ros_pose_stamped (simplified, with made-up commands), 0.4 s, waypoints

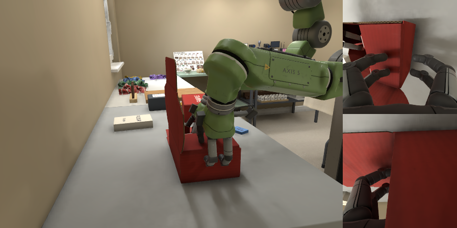R 518 -100 9, 45 0 -89, -1 100 0, 0, tips 19 -9 129, 18 5 129, -18 6 130, -18 -8 130. L 510 135 82, 1 -44 -90, -1 90 -44, 46, tips 18 30 131, 18 -32 130, -18 -28 129, -18 30 131. Base. Camera 666 674 346, -11 -96 -28, -99 12 -4
right_pose: {position: {x: 0.5184, y: -0.1004, z: 0.0093}, orientation: {x: -0.003, y: 0.973, z: 0.000, w: 0.231}}
right_gripper: {position: 0.0000}
right_thumb: {thumb_x: 0.0189, thumb_y: -0.0092, thumb_z: 0.1290}
right_index: {index_x: 0.0184, index_y: 0.0051, index_z: 0.1289}
right_middle: {middle_x: -0.0184, middle_y: 0.0060, middle_z: 0.1295}
right_ring: {ring_x: -0.0184, ring_y: -0.0085, ring_z: 0.1300}
left_pose: {position: {x: 0.5098, y: 0.1348, z: 0.0824}, orientation: {x: -0.006, y: 0.975, z: -0.224, w: 0.005}}
left_gripper: {position: 0.0461}
left_thumb: {thumb_x: 0.0183, thumb_y: 0.0302, thumb_z: 0.1307}
left_index: {index_x: 0.0184, index_y: -0.0319, index_z: 0.1300}
left_middle: {middle_x: -0.0184, middle_y: -0.0283, middle_z: 0.1293}
left_ring: {ring_x: -0.0184, ring_y: 0.0302, ring_z: 0.1307}
base: {forward: 0.0000, left: 0.0000, turn_left: 0.000}

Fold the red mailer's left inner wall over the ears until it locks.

right_pose: {position: {x: 0.5162, y: -0.1011, z: -0.0008}, orientation: {x: -0.003, y: 0.973, z: 0.000, w: 0.231}}
right_gripper: {position: 0.0005}
right_thumb: {thumb_x: 0.0180, thumb_y: 0.0033, thumb_z: 0.1211}
right_index: {index_x: 0.0184, index_y: -0.0129, index_z: 0.1166}
right_middle: {middle_x: -0.0184, middle_y: -0.0131, middle_z: 0.1151}
right_ring: {ring_x: -0.0184, ring_y: 0.0117, ring_z: 0.1155}
left_pose: {position: {x: 0.5130, y: 0.1223, z: 0.0576}, orientation: {x: 0.003, y: 0.986, z: -0.152, w: 0.071}}
left_gripper: {position: 0.0447}
left_thumb: {thumb_x: 0.0183, thumb_y: 0.0305, thumb_z: 0.1307}
left_index: {index_x: 0.0184, index_y: -0.0305, index_z: 0.1313}
left_middle: {middle_x: -0.0184, middle_y: -0.0302, middle_z: 0.1307}
left_ring: {ring_x: -0.0184, ring_y: 0.0303, ring_z: 0.1306}
base: {forward: 0.0000, left: -0.0001, turn_left: -0.001}
